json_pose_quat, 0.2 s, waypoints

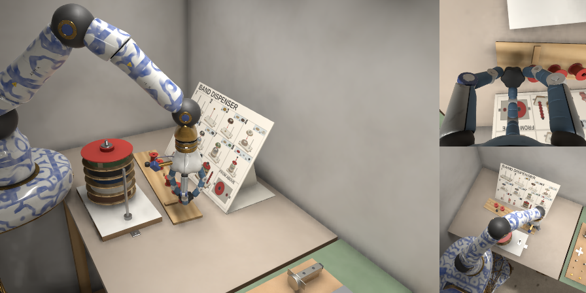R 476 -267 66, 0 0 -100, 57 82 0, 38, tips 0 -27 147, 24 14 147, -22 13 146. Base. Camera 64 -1043 676, 49 74 -46, 84 -54 4
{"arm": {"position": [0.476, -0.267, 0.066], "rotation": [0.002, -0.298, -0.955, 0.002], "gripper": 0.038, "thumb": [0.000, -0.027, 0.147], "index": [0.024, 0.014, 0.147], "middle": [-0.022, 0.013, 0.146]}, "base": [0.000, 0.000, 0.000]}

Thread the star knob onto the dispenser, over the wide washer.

{"arm": {"position": [0.462, -0.252, 0.100], "rotation": [0.002, -0.235, -0.972, 0.002], "gripper": 0.023, "thumb": [0.000, -0.020, 0.144], "index": [0.015, 0.009, 0.143], "middle": [-0.015, 0.009, 0.143]}}
